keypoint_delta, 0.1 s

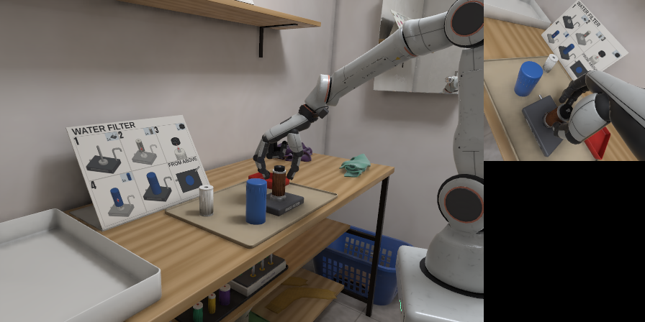R 122 306 1044, 1 100 0, -99 1 17, 52, tips 22 32 176, 33 105 178, 9 106 178, -14 57 92, -30 56 83. Base. Camera 1240, 0 25 97, 100 -2 0

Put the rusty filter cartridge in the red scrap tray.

R500500499508500500491500503t500493500i500502500m500501501r499500502l501499502 B500500500
